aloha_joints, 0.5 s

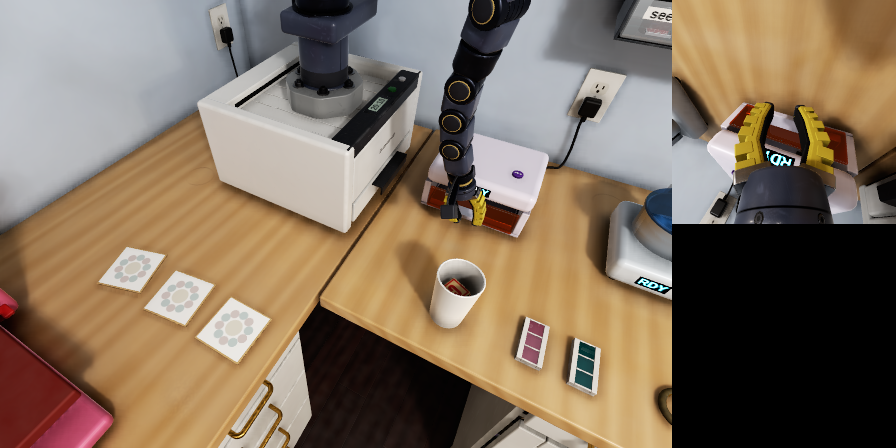R joints 13 27 7 27 -26 -9 -92, 369 -74 76, 31 10 -94, -95 3 -31, 25. Camera 399 -650 605, -34 59 -73, 87 50 0
[0.221, 0.478, 0.124, 0.474, -0.446, -0.160, -1.598, 0.28]

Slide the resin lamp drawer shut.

[0.275, 0.387, 0.014, 0.531, -0.194, -0.145, -1.684, 0.99]
